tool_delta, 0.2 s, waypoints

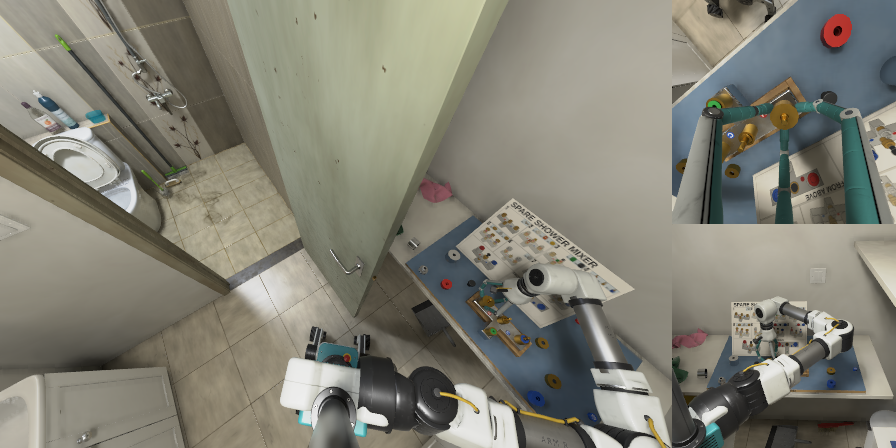R 579 897 182, 0 100 0, 51 0 86, 36, tips 0 -24 198, 22 12 198, -21 13 199. Base. Camera 1832, -1 86 51, 100 1 0

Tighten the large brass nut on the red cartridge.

R501500499500500572485t500532488i458476480m541475479 B500500500
